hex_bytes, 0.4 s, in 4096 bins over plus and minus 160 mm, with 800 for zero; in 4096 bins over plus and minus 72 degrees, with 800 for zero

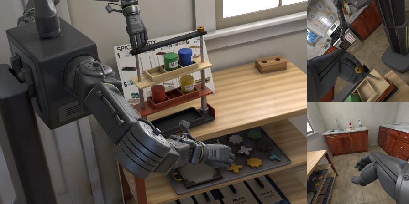R 110 931 1192, 10 71 70, 99 0 -14, 24, tips 13 21 104, 18 58 106, 3 58 105, -11 58 103, -23 60 91. L -141 815 1721, 0 100 0, -26 0 97, 21, tips 18 -23 104, 18 -56 106, 3 -56 106, -10 -50 102, -23 -51 92. Base. Camera 1234, -5 52 85, 100 9 0

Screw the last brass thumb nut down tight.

803803805800800800B418008008008008008008008008008008008008008008007FC801802800800800AD284688C81B7FF78F8157F77A88128007DA8008017D2800800800800
